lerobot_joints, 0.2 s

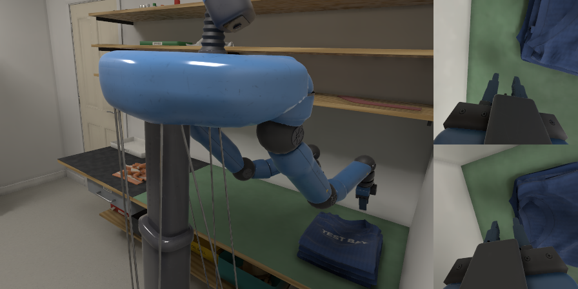R joints -1 40 63 0 -81 75, 747 -207 168, 38 1 -92, -89 -28 -37, 32. L joints -23 37 70 -9 -86 -52, 685 -1 169, 38 1 -92, -89 -28 -37, 31. Torso joints 726. Base. Camera -470 -639 758, 61 73 -30, 78 -63 4
{"right_j1.pos": -0.9, "right_j2.pos": 40.3, "right_j3.pos": 63.3, "right_j4.pos": 0.0, "right_j5.pos": -81.0, "right_j6.pos": 74.5, "right_grip.pos": 34, "left_j1.pos": -22.9, "left_j2.pos": 36.8, "left_j3.pos": 69.6, "left_j4.pos": -9.2, "left_j5.pos": -85.8, "left_j6.pos": -51.9, "left_grip.pos": 33, "t1.pos": 726.1, "forward.pos": 0.0, "left.pos": 0.0, "turn_left.pos": 0.0}

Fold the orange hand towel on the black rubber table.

{"right_j1.pos": -0.8, "right_j2.pos": 40.4, "right_j3.pos": 62.9, "right_j4.pos": 0.0, "right_j5.pos": -80.8, "right_j6.pos": 74.5, "right_grip.pos": 34, "left_j1.pos": -22.9, "left_j2.pos": 37.0, "left_j3.pos": 69.2, "left_j4.pos": -9.2, "left_j5.pos": -85.6, "left_j6.pos": -51.9, "left_grip.pos": 33, "t1.pos": 726.1, "forward.pos": -37.3, "left.pos": 32.8, "turn_left.pos": 0.5}
